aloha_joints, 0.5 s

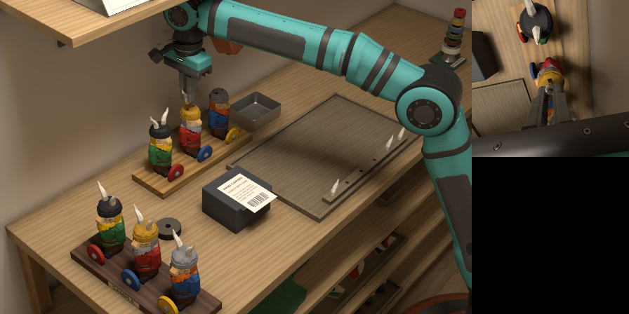R joints -25 23 63 0 94 108, 803 341 191, 0 0 -100, 99 12 0, 10. Base. Camera -241 1190 1043, 57 -55 -61, -68 -73 3
[-0.432, 0.393, 1.098, -0.002, 1.644, 1.885, 0.09, 0.000, 0.000, 0.000]

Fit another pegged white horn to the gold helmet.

[-0.432, 0.389, 1.137, -0.002, 1.610, 1.886, 0.00, 0.000, 0.000, 0.000]
